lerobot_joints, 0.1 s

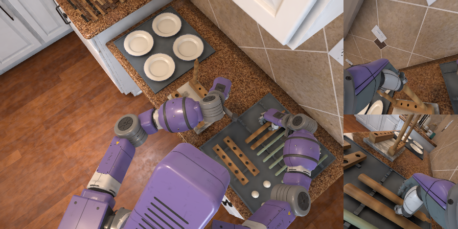R joints 77 44 -40 51 84 -69 -60, 589 -369 36, -6 -7 -100, 65 76 -9, 26, tips 15 27 124, 24 68 125, 7 68 125, -10 41 66. L joints 100 1 -68 81 25 -82 59, 615 -124 237, 22 -4 -98, -96 16 -22, 0, tips 35 -65 102, 20 -43 63, 6 -41 63, -10 -38 59. Torso joints 420. Base. Camera 192 -50 1118, 31 12 -94, 22 -98 -5
{"right_j1.pos": 76.7, "right_j2.pos": 44.2, "right_j3.pos": -39.9, "right_j4.pos": 51.1, "right_j5.pos": 83.9, "right_j6.pos": -68.9, "right_j7.pos": -60.2, "right_grip.pos": 27, "right_thumb_x.pos": 14.6, "right_thumb_y.pos": 26.6, "right_thumb_z.pos": 123.8, "right_index_x.pos": 24.1, "right_index_y.pos": 67.7, "right_index_z.pos": 125.1, "right_middle_x.pos": 6.5, "right_middle_y.pos": 67.5, "right_middle_z.pos": 125.4, "right_ring_x.pos": -9.9, "right_ring_y.pos": 40.6, "right_ring_z.pos": 66.1, "left_j1.pos": 99.8, "left_j2.pos": 1.1, "left_j3.pos": -67.7, "left_j4.pos": 80.7, "left_j5.pos": 25.3, "left_j6.pos": -82.4, "left_j7.pos": 59.2, "left_grip.pos": 0, "left_thumb_x.pos": 34.5, "left_thumb_y.pos": -65.3, "left_thumb_z.pos": 101.7, "left_index_x.pos": 19.7, "left_index_y.pos": -42.7, "left_index_z.pos": 62.9, "left_middle_x.pos": 6.4, "left_middle_y.pos": -40.9, "left_middle_z.pos": 63.4, "left_ring_x.pos": -10.0, "left_ring_y.pos": -37.9, "left_ring_z.pos": 58.6, "t1.pos": 419.8, "forward.pos": 0.0, "left.pos": 0.0, "turn_left.pos": 0.0}

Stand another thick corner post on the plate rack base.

{"right_j1.pos": 77.3, "right_j2.pos": 43.9, "right_j3.pos": -40.0, "right_j4.pos": 50.2, "right_j5.pos": 83.8, "right_j6.pos": -69.1, "right_j7.pos": -60.6, "right_grip.pos": 27, "right_thumb_x.pos": 14.7, "right_thumb_y.pos": 26.3, "right_thumb_z.pos": 123.9, "right_index_x.pos": 24.1, "right_index_y.pos": 66.7, "right_index_z.pos": 125.1, "right_middle_x.pos": 6.5, "right_middle_y.pos": 65.9, "right_middle_z.pos": 125.4, "right_ring_x.pos": -9.9, "right_ring_y.pos": 40.2, "right_ring_z.pos": 65.7, "left_j1.pos": 98.7, "left_j2.pos": 1.0, "left_j3.pos": -68.4, "left_j4.pos": 79.2, "left_j5.pos": 25.5, "left_j6.pos": -81.6, "left_j7.pos": 59.0, "left_grip.pos": 0, "left_thumb_x.pos": 34.2, "left_thumb_y.pos": -65.8, "left_thumb_z.pos": 101.3, "left_index_x.pos": 19.9, "left_index_y.pos": -42.0, "left_index_z.pos": 63.2, "left_middle_x.pos": 6.0, "left_middle_y.pos": -40.6, "left_middle_z.pos": 64.4, "left_ring_x.pos": -9.9, "left_ring_y.pos": -37.4, "left_ring_z.pos": 59.2, "t1.pos": 418.6, "forward.pos": 0.0, "left.pos": -0.1, "turn_left.pos": 0.0}
